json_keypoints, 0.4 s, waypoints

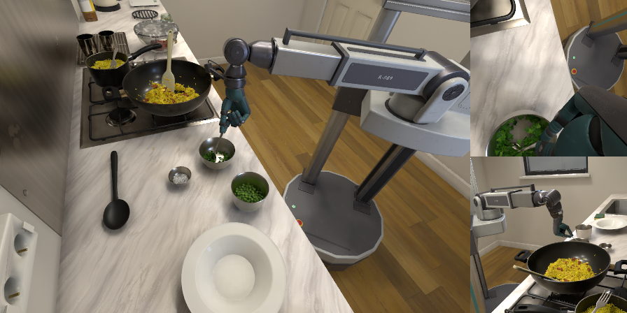R 427 -561 95, 77 -5 -64, -59 32 -74, 0, tips 16 42 123, 18 53 120, 7 33 71, -8 29 64, -17 31 56. Camera 943 -339 584, -64 -22 -74, -39 92 6
{"arm": {"points": [334.2, -554.5, 171.8, 432.5, -564.2, 102.8, 420.6, -557.9, 88.0], "thumb": [16.1, 42.0, 122.7], "index": [17.8, 53.0, 120.3], "middle": [7.2, 33.4, 71.0], "ring": [-8.0, 28.9, 64.2], "little": [-17.0, 30.9, 56.2]}}

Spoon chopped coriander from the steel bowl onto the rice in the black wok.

{"arm": {"points": [309.3, -552.6, 139.8, 419.1, -562.8, 91.5, 410.5, -556.7, 74.6], "thumb": [22.4, 68.2, 109.5], "index": [20.9, 32.3, 110.6], "middle": [7.4, 32.8, 69.8], "ring": [-8.3, 28.6, 63.4], "little": [-15.9, 30.9, 57.0]}}
